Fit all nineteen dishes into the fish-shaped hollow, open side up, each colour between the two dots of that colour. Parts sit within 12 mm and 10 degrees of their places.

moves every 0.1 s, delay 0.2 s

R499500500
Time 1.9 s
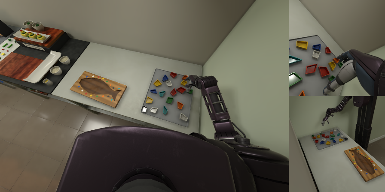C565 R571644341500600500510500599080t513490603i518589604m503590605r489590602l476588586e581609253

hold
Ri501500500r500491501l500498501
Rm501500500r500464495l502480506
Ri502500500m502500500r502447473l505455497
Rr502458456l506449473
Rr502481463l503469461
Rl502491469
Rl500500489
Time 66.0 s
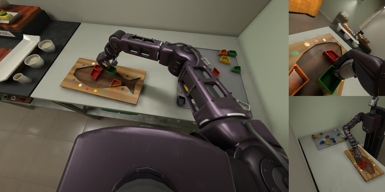C565 R443608346492600500402493516000t512533604i520544605m505544605r491536547l482535543e529563316

hold
R501500499
hold
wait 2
R499501498502502497500
R498505498503503496500
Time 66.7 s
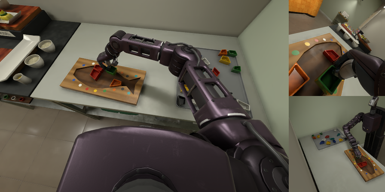C565 R443608346492600500402493516000t512533604i520544605m505544605r491536547l482535543e529564316

R498509498502502497500
R499513499501501498500
R500514500
R500513499
R500510500
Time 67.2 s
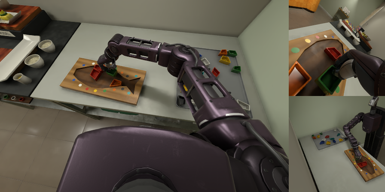C565 R443613346497600503402497519000t512533604i520544605m505544605r491536547l482535543e528564316

R500508501
R499506501
R499504501t502515494
hold
R500500500
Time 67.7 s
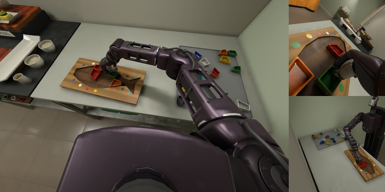C565 R443617347497600503402497519000t512534604i520544605m505544605r491536547l482535543e527567315

R500500499
hold
hold
Rt501511496i499495498m500495497
Rt500504499i500498499m500498499
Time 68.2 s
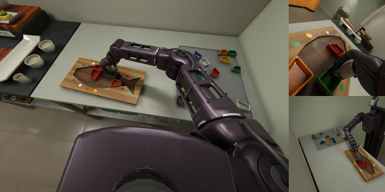C565 R443617347497600503402497519000t512534604i520544605m505544605r491536547l482535543e527567315

Rt500499500i500501500m500501500
Rt500497500i500503500m500503500
Rt500495500i500505500m500505500
Rt500493500i500507500m500507500r500500503l500500502
Rt501496500m500505500r500499503l500499502
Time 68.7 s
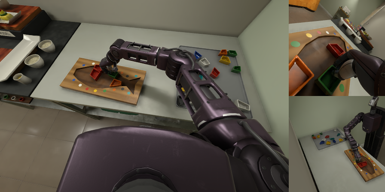C565 R443617347497600503402497519005t512530604i520547605m505548605r491536547l482535543e527567315

Ri500503500r500500504l501498505
R499498499r500499504l500499503
R499491499r500500503
R500483499l500500501e503488503
R500476499r500500502l500500501e504483504
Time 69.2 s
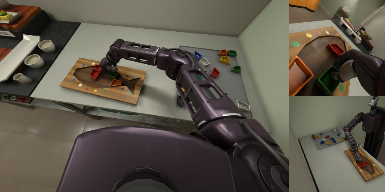C565 R443616347497600503402497519014t513526604i520553605m505553605r491535553l482533547e527567315

R500473499l500500501
R500481499l500500501
Rl501500501
Rr500499501l501500501
hold
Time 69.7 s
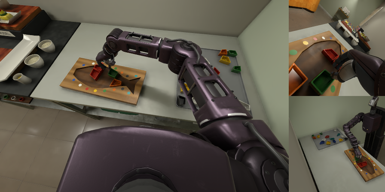C565 R443607347497600503402497519014t513526604i520553605m505553605r491534555l482533549e528560317

Rl500500501
B500497501
B498489505
B496478511
B494466516
B492455521
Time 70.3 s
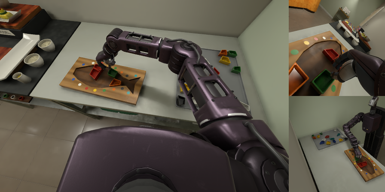C565 R444607347498600502402497519014t513526604i520553605m505553605r491534556l482533550e530560316

B491447525
B490441528
R500499499 B490437530
B490434531
B490435531
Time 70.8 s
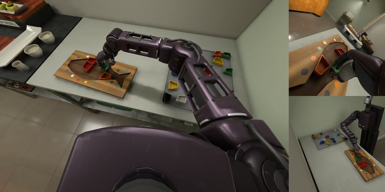C565 R443607347497600503402497519014t513526604i520553605m505553605r491534556l482533550e528560317

B490438530
B490444527
B491450524
B493458520
B495469515
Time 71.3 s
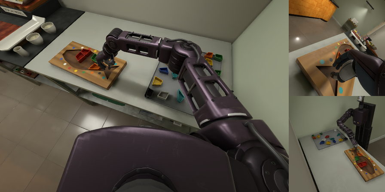C565 R443606347497600503402497519014t513526604i520553605m505553605r491534556l482533550e528560317

B497481509
B499492504
hold
hold
hold
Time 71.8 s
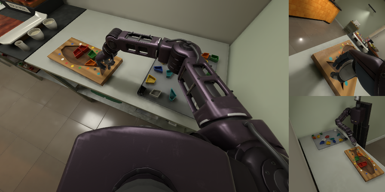C565 R443607347497600503402497519014t513526604i520553605m505553605r491534556l482533550e527560317

hold
R508497505500501500500
R515496512500502500500
R525496520500504500500
R532497524500505500500
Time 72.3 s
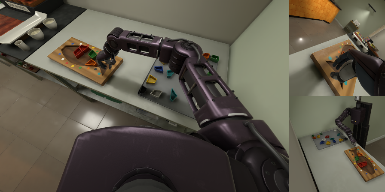C565 R445606348497600503402497520014t513526604i520553605m505553605r491534556l482533550e529560317

R541498529500506500500
R548499531500507500500
R552499531500508500500
R553499529500508500500e531499497
R554500526500507500500e530499496
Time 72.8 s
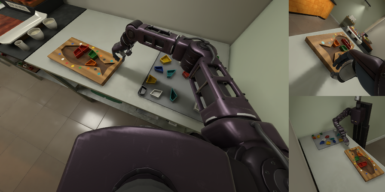C565 R467605364497600503405496531014t513526604i520553605m505553605r491534556l482533550e543561317

R555500524500507500500e529500495
R556500521500507500500e529499494
R557500519500507500500
R558499517500507500500
R558500514500508500500
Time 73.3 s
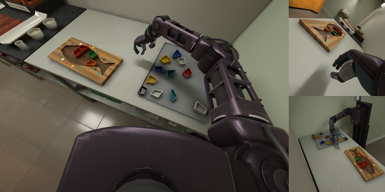C565 R495605376497600503409496542014t513526604i520553605m505553605r491534556l482533550e558560314

R559500511500508500500
R559499509500507500500
R560499506500507500500
R560499504500507500500e525497487
R559500501500507500500e524496487
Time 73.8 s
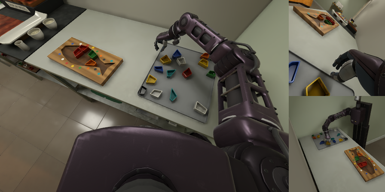C565 R526605382496600503416495554014t513526604i520553605m505553605r491534556l482533550e571561308

R559499499500507500500
R559499495500507500500
R560499492500508500500
R559500490500508500500
R558501488500507500500
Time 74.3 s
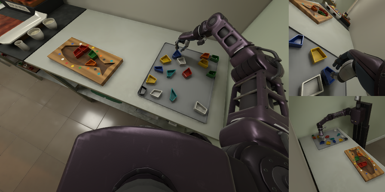C565 R556605381496600504423495564014t513526604i520553605m505553605r491534556l482533550e583561301

R553503486500506500500
R548506486500506499500e515499485
R540509487500506499500
R531511489500505500500
R519512492500503500500
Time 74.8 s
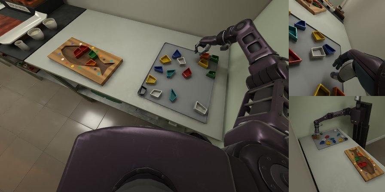C565 R583608375497600504431495572014t513526604i520553605m505553605r491534556l482533550e591561293

R510511494500502500500
R503506497
R501502498
hold
hold
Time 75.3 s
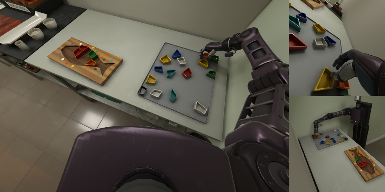C565 R589612373496600504434494575014t513526604i520553605m505553605r491534556l482533550e593563291

hold
hold
R497498499
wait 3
R498505500
R498512499
R498515499
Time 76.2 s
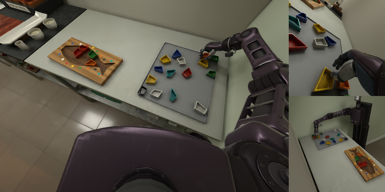C565 R588612373496600504434494575014t513526604i520553605m505553605r491534556l482533550e592564291

R499513499t500504500i500495500m500495500
R499509499
R499505499i500495500m500495500
Rt500503500i500495500m500495500
Rt500503500i500495500m500495500
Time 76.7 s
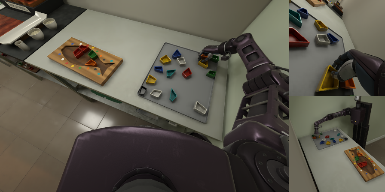C565 R588618373496600504434494575006t513529604i520549605m505548605r491534556l482533550e591567292

Rt500503500i500495500m500495500
R499498499t500501500i500498500m500499500
R499493499t501506498i499497498m500498498r500500499l501500499
R499487499t501512495i498495497m499496497r500500497l501500498
R499476499t502516494i499496497m499494496
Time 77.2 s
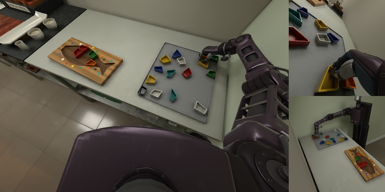C565 R588618373496600504434494575001t513530605i520543606m505544606r491534556l482533550e591566292

R498468499i499497498l500500498
R499469499t502516494i499494497m500492497r500500498l500500498
R499476499t502514495r500500498
R499499499i498492497r500500498l501500498
hold
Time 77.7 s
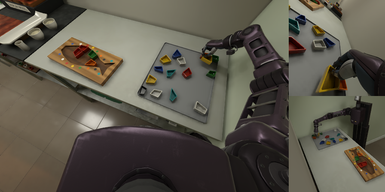C565 R588609373497600504434494575000t513533604i520543605m506544605r491533552l482533547e593563291

Rr500500498l500500498
hold
hold
R493498502t501515494r500501498l500501499
R485496504
R475492508
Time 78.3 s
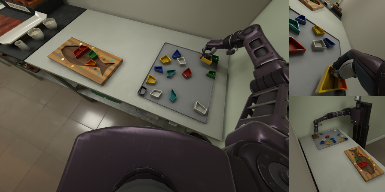C565 R588609373496600504434494575000t513532604i520543605m506543605r492533549l482533544e593562291

R471489509
R471488509
R477490507
R486493504
hold
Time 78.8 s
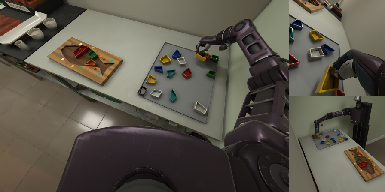C565 R576605377496600504434494575000t513532604i520543605m506543605r492534548l482534543e591561294

R498499499
hold
hold
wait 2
B501505500
B502513500
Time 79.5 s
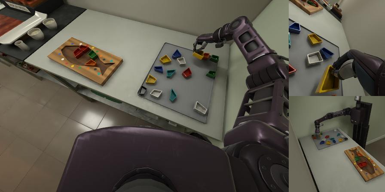C565 R574604378496600504434494575000t513532604i520543605m506543605r492534548l482534543e590561294

B503522500
B504531500
B505539500
B506547501
Rt502515494i498494497m498492495r500501499l500501499 B508553501
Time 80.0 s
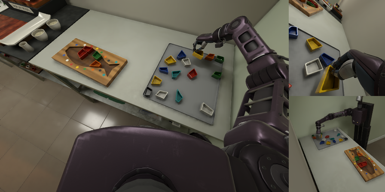C565 R573604378496600504434494575000t513532604i520543605m506543605r492534548l482534543e589561294

B509558500
B509563500
B509567500
Rm500493497r500501500 B509568501
B510570501
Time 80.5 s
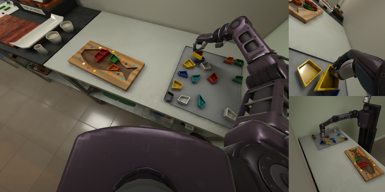C565 R573604378496600504434494575000t513532604i520544605m505543605r492535547l482535543e590561294

B510569501
B509568500
Ri498493498m498492496 B509565500
B508560500
B508556500
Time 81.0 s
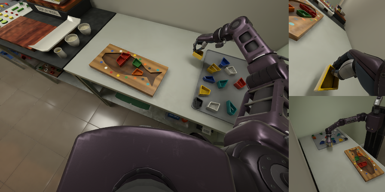C565 R574604378496600504434494575000t514532604i520544605m506543605r492536547l482535543e591561294

B507550500
B506544500
B505535501
B504527501
Rt500514495m499493496 B503518500
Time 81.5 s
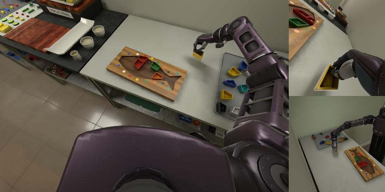C565 R574604378496600504434494575000t514532604i520544606m505543605r492536547l482535543e591561294

B501510500
hold
hold
hold
hold
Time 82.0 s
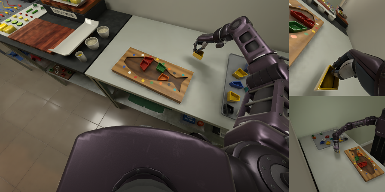C565 R574604378496600504434494575000t513532604i520544606m505542605r492536547l482535543e590561294

hold
hold
hold
R498499499
R495498498500503500500
R490497498500507500500
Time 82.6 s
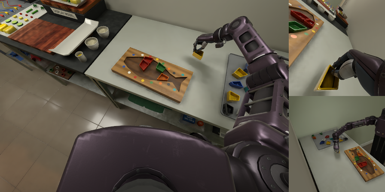C565 R574604378496600504434494575000t513532604i520544606m505543605r492536547l482535543e590561294

R483496496500511499500
R478496495500514499500
R473497495500517500500
R470497494500520501500
R468498494499521501500
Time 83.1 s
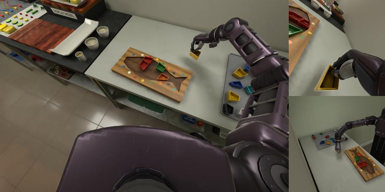C565 R567603377498600505447495585000t513532604i520544606m505543605r492536547l482535543e594560291

R468499494499521500500
R467499494499521500500
R468499494500521500500
R469498495500521501500
R469499495500521501500
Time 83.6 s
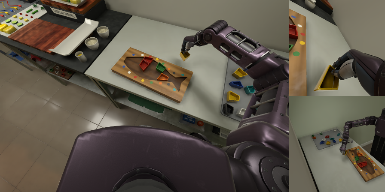C565 R551603374499600504480496598000t513532604i520544606m505543605r492536547l482535543e592559293

R468499494500521500500e481500518
R468499494499521500500e478495520
R468499494499521500500e475489522
R469500494499521500500e473484522
R468502494499521500500t499515494e469473523
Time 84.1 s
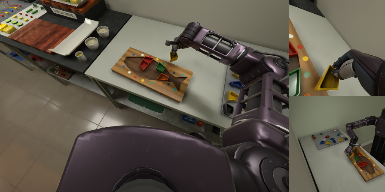C565 R536603372500600504517496599000t513532604i520544606m505543605r492536547l482535543e582558302

R468503494499520500500e463462524
R470504495500520500500
R474504495500519500500e458467517
R479505496500516500500e462473512
R484505497500513500500e469482508
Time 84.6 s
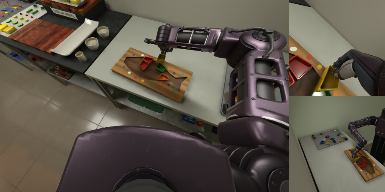C565 R521605369501600503550497587000t512532604i520544606m505543605r492536547l482535543e563543313

R488505497500509501500e479492505
R492505498500506500500e487499503
R497503498500503500500e493501502
hold
R499499499
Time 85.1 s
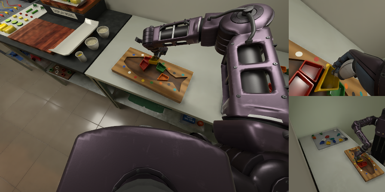C565 R515607368502600503564497576000t512532604i520544606m505543605r492536547l482535543e553539316

hold
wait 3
R499500498
hold
R500500499
R500500499
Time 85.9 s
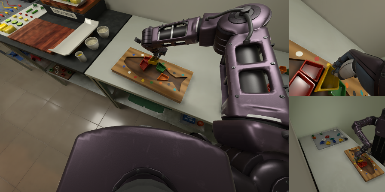C565 R515608368501600502565497576000t512532604i520544606m505543605r492536547l482535543e553538316

hold
hold
R498501499502496499500e500494499
R498503499504493499500e498489499
R498506499504494499500
R499509499
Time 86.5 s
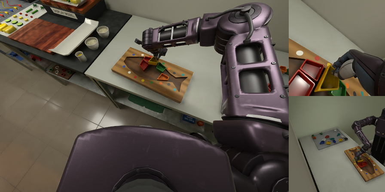C565 R515609368502600505561495579000t512532604i520544606m505543605r492536547l482535543e553537315

R499512499
R499511500
R499509500
R500508501
R501506502
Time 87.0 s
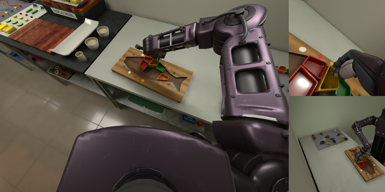C565 R515614368502600507559493580000t512532604i520544606m505543605r492536547l482535543e552540316

R501503503
R500502501
hold
hold
Rt500511496i499494497m500495497
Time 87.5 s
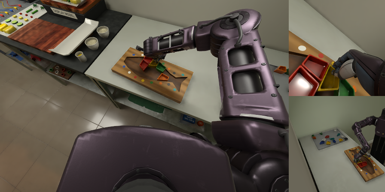C565 R515616369502600507559493580000t512532604i520543606m505543605r492536547l482535543e552541316

Rt500504499i500498499m500498499
Rt500499500i500501500m500501500
Rt500497500i500504500m500503500
Rt500495500i499505500m500505500
Rt500493500i500510500m500510500r500500503l500499503
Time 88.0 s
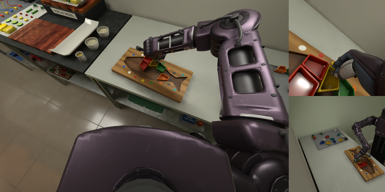C565 R515616369502600507559493580002t513530605i520545606m505544605r492536547l482535543e552541316

Rt500496500i500510500m500510501r500499503
Rt500499500i500509500r500498506l501498505
R499498500t500501500i500503500m500502501r500499504l500500503
R499491500i500498500l500500502
R500484499m500499500r500500502l500500501
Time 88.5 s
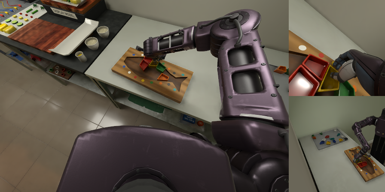C565 R515616369502600507559493580017t513525604i520556605m505554605r492534553l482533547e552541316

R505481497500499500500i500497500l500500501e509484496
R513483495501497501500r500500502e514480494
R524486491501495501500l501499502e527480489
R535489488501494502500e539484484
R545492484501493502500e549489478
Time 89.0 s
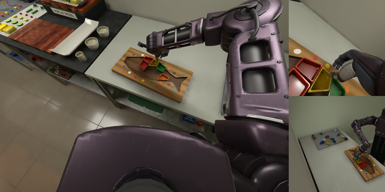C565 R521608368501600508556493582015t513526605i520553605m505553605r492534555l482533549e558534314

R550495482501492503500
R553497480501491503500e563507463
R554498481501491503500e562516457
R554499481501491503500e559521450
R554500481502491503500
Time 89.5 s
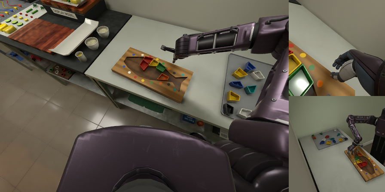C565 R545606359495599509544494589014t513526605i520552605m505553605r492534556l482533550e586533298

R554500481502491503500
R553499482501492503500e534514446
R554499482500492503500
R554500482501491503500
R554500482501491503500
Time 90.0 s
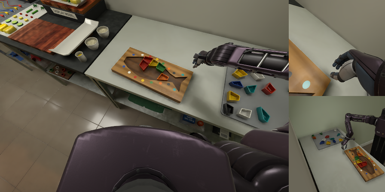C565 R573606350487599510530495595014t513526605i520552605m505553605r492534556l482533550e607541271

R553500482501491503500
R554499483500491503500e508512464
R554500482500491503500
R553500482500491503500
R552501483500491502500
